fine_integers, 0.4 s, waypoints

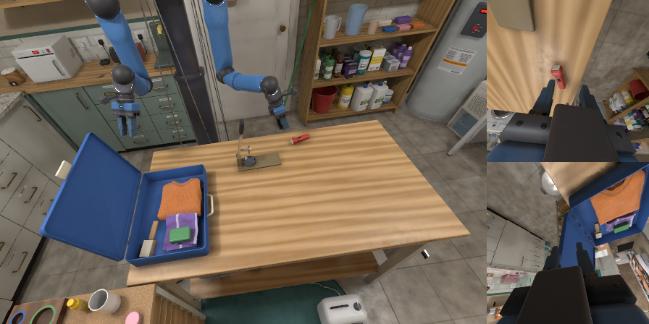R 428 -220 264, 51 -21 -84, 37 93 0, 33. L 336 462 121, 2 34 -94, -100 4 0, 49. Base. Camera 1174 212 837, -66 2 -75, 13 99 -8
42762,-21997,26421,4844,25243,-1504,3302,33598,46196,12096,-19845,20698,3495,4948,0,0,0

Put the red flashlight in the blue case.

42780,-21997,26415,4846,25244,-1512,3302,36087,55097,7603,-22860,17774,4052,4948,1,2,1
